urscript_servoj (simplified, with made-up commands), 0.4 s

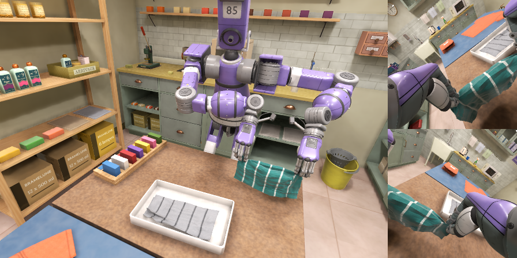R joints 94 -10 -89 95 31 -105 99, 419 183 962, 8 -1 -100, 100 -5 8, 1, tips 15 35 125, 22 51 126, 4 53 126, -13 47 122. L joints 117 98 -110 124 57 -41 37, 422 383 963, 8 -1 -100, -100 5 -8, 0, tips 14 -33 124, 21 -43 123, 4 -46 125, -13 -47 122. Torso joints 460. Base. Camera 1142 256 1449, -82 -33 -46, -40 92 4
right: servoj([1.6321, -0.1691, -1.5535, 1.6650, 0.5325, -1.8400, 1.7228])
right: rq_move(251)
right: set_thumb([0.015, 0.035, 0.125])
right: set_index([0.022, 0.051, 0.126])
right: set_middle([0.004, 0.053, 0.126])
right: set_ring([-0.013, 0.047, 0.122])
left: servoj([2.0346, 1.7100, -1.9119, 2.1581, 0.9865, -0.7128, 0.6497])
left: rq_move(255)
left: set_thumb([0.014, -0.033, 0.124])
left: set_index([0.021, -0.043, 0.123])
left: set_middle([0.004, -0.046, 0.125])
left: set_ring([-0.013, -0.047, 0.122])
set_torso([0.460])
set_base([0.000, 0.000, 0.0000])

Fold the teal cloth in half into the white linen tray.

right: rq_move(255)
right: set_thumb([0.016, 0.046, 0.122])
right: set_index([0.021, 0.047, 0.125])
right: set_middle([0.004, 0.050, 0.124])
left: servoj([2.0342, 1.7105, -1.9130, 2.1577, 0.9844, -0.7113, 0.6510])
left: rq_move(254)
left: set_thumb([0.015, -0.037, 0.123])
left: set_index([0.021, -0.044, 0.123])
left: set_middle([0.004, -0.045, 0.125])
left: set_ring([-0.013, -0.048, 0.122])
